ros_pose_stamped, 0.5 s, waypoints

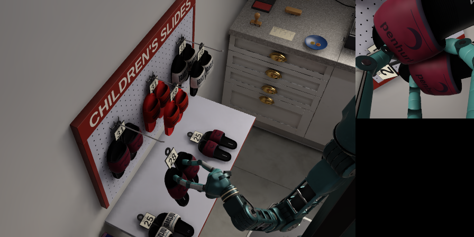R 560 -74 320, 83 -53 -19, 38 77 -51, 67, tips 0 -37 161, 45 26 154, -32 19 160. Camera 637 563 1444, -6 -61 -79, -99 10 -1
pose: {position: {x: 0.5600, y: -0.0737, z: 0.3201}, orientation: {x: 0.010, y: 0.772, z: -0.337, w: 0.539}}
gripper: {position: 0.0672}
thumb: {thumb_x: 0.0000, thumb_y: -0.0369, thumb_z: 0.1608}
index: {index_x: 0.0447, index_y: 0.0258, index_z: 0.1536}
middle: {middle_x: -0.0322, middle_y: 0.0186, middle_z: 0.1598}

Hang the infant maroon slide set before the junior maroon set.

pose: {position: {x: 0.5609, y: -0.0590, z: 0.3727}, orientation: {x: 0.005, y: 0.681, z: -0.389, w: 0.621}}
gripper: {position: 0.0533}
thumb: {thumb_x: 0.0000, thumb_y: -0.0279, thumb_z: 0.1595}
index: {index_x: 0.0255, index_y: 0.0141, index_z: 0.1501}
middle: {middle_x: -0.0262, middle_y: 0.0155, middle_z: 0.1589}
